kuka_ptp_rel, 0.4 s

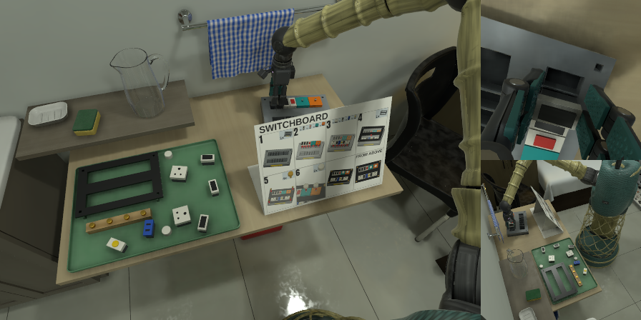R joints 143 49 -4 88 -45 -51 -43, 688 -675 82, 0 1 -100, 61 -80 -1, 46. Torso joints 561. Base. Camera 367 64 800, 31 -47 -82, -83 -55 0

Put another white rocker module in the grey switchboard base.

PTP_REL {A1 -0.98, A2 0.12, A3 0.19, A4 -0.13, A5 -0.02, A6 0.75, A7 -0.03}
GRIP(34.0)
